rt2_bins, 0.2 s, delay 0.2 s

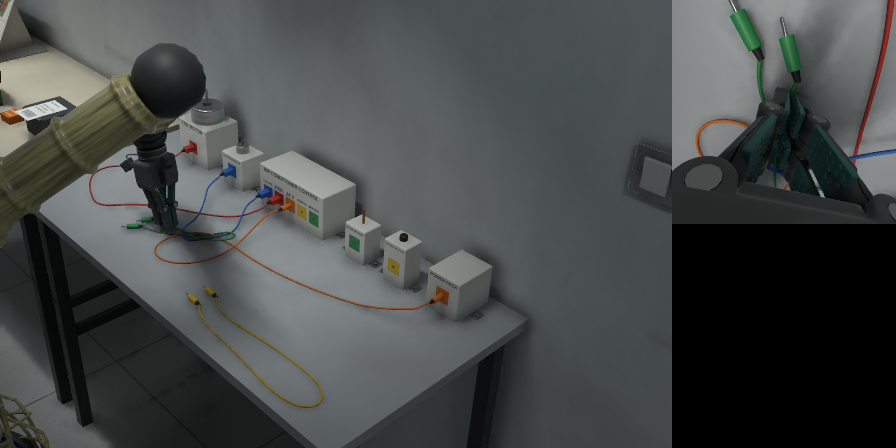R 603 -52 29, 3 -14 -99, 97 25 -1, 3. Base. Camera -80 -1534 1005, 53 67 -53, 79 -61 2

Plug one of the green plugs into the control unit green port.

0 131 130 127 129 128 128 208 128 128 128
